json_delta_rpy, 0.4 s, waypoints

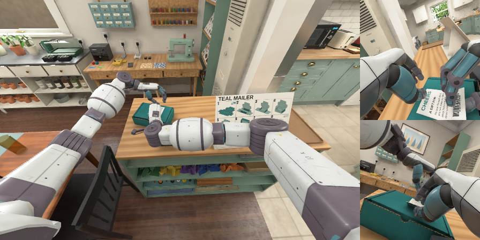R 702 229 100, 64 25 -73, 76 -5 65, 14, tips 22 41 153, 33 76 155, 9 75 155. L 799 205 118, -8 -44 -89, -44 82 -37, 25, tips 22 -36 153, 30 -81 155, 6 -81 154. Base. Head 6 46. Camera 122 8 660, 69 7 -72, 10 -99 0

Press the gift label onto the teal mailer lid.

{"right": {"position": {"x": 0.2, "y": 0.3, "z": -4.0}, "rotation": {"roll": 0.1, "pitch": 0.8, "yaw": 0.0}, "grip": 0.15, "thumb": {"thumb_x": -1.3, "thumb_y": -3.5, "thumb_z": 0.9}, "index": {"index_x": 0.0, "index_y": 0.6, "index_z": 0.3}}, "left": {"position": {"x": -7.9, "y": -2.6, "z": -8.6}, "rotation": {"roll": -0.3, "pitch": 0.1, "yaw": -0.1}, "thumb": {"thumb_x": -0.1, "thumb_y": 0.5, "thumb_z": 0.4}, "index": {"index_x": 0.1, "index_y": 0.3, "index_z": 0.6}, "middle": {"middle_x": 0.0, "middle_y": -0.1, "middle_z": 0.0}}}
